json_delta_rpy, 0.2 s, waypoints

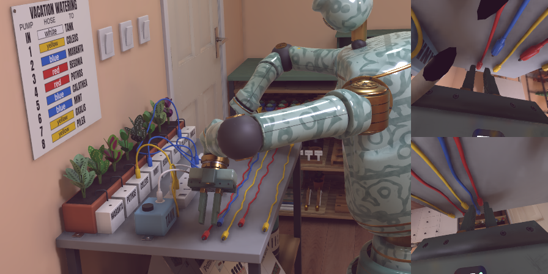R 465 -276 37, 0 -62 -79, 100 1 -1, 19. L 467 319 36, 1 62 -78, -100 1 0, 19. Base. Camera 106 1557 632, 26 -92 -29, -96 -26 -6

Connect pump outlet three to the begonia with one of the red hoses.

{"right": {"position": {"x": 4.6, "y": -20.3, "z": -14.5}, "rotation": {"roll": 0.0, "pitch": -0.1, "yaw": 0.2}}, "left": {"position": {"x": 1.8, "y": 12.8, "z": -15.2}, "rotation": {"roll": 0.0, "pitch": 0.0, "yaw": -1.5}}, "base": {"forward": -0.1, "left": 0.1, "turn_left": 0.0}}
